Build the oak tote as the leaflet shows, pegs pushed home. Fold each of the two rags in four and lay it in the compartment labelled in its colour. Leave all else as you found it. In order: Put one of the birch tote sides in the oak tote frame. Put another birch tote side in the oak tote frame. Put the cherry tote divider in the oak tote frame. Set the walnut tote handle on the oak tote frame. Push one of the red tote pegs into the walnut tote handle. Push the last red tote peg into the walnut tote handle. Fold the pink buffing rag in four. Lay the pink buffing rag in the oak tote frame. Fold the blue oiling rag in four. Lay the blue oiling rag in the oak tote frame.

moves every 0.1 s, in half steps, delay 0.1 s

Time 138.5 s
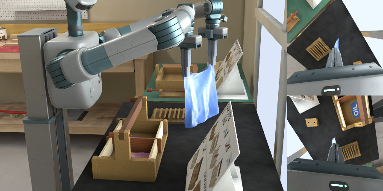C518 R541616666500600500422500562003e516554585 L576615711500600500579500438002e531569780

hold
hold
hold
hold
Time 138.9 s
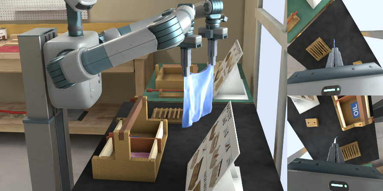C518 R541615666500600500422500562003e516554585 L576615711500600499579500438002e531569780

R501506497 L500504496
R503514494 L503512494
R509530488 L509528488
R520542482499498498500 L520542482499500498500e512518484
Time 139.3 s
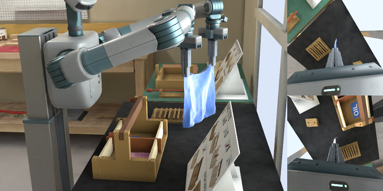C518 R541617666500600500422500562003e516555584 L577617711500600499579500438002e531570780

R531556473497498495500 L530558471497500495500
R541566463494500494500 L541566463495500491500
R550570455492500491500 L549570456491502489500
R556570449490500487500e505534485 L557570451490502487500
